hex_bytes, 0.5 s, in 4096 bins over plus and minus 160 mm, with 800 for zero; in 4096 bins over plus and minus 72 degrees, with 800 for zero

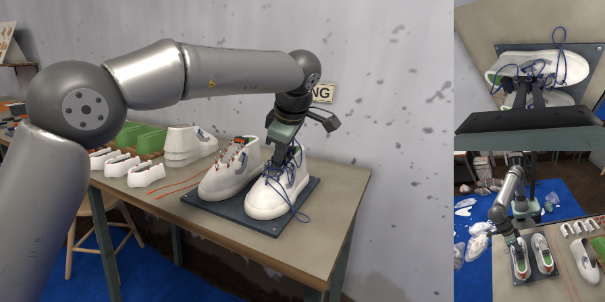R 128 246 608, -1 90 43, -52 36 -77, 12. Base. Camera 374, 0 36 93, 100 0 0

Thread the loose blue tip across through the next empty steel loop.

8EC7FE72F7FD843802E35800800800
